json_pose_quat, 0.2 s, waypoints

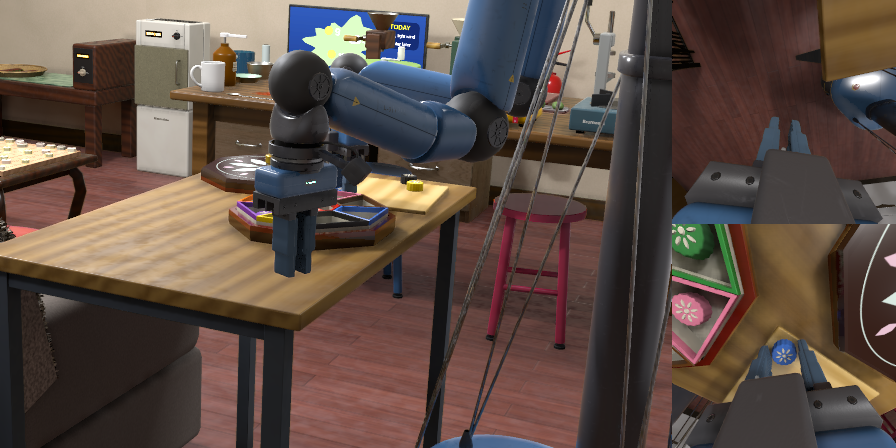R 437 -181 27, 0 0 -100, 73 -68 0, 39. L 280 540 100, 0 0 -100, -47 -88 0, 16. Base. Camera -121 1678 480, 28 -92 -26, -95 -30 5
{"right": {"position": [0.437, -0.181, 0.027], "rotation": [0.001, 0.917, 0.398, 0.001], "gripper": 0.039}, "left": {"position": [0.280, 0.540, 0.100], "rotation": [0.001, 0.970, -0.243, 0.001], "gripper": 0.016}, "base": [0.000, 0.000, 0.000]}

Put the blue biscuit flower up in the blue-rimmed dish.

{"right": {"position": [0.437, -0.181, 0.026], "gripper": 0.032}}
